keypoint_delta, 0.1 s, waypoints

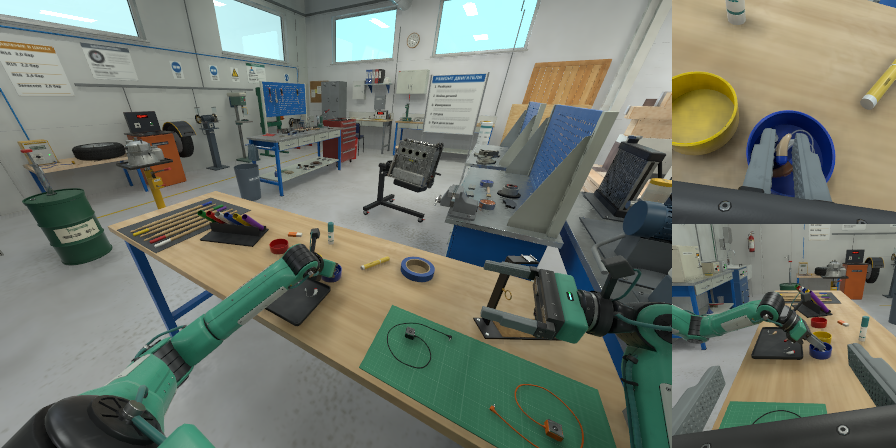R 290 318 347, -87 7 48, 47 -17 87, 110. L -25 516 659, 33 64 69, 90 0 -43, 16. Camera 545, 0 47 89, 100 0 0

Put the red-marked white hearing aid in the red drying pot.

R500500500500500500500500500 L500499500501502498502502499
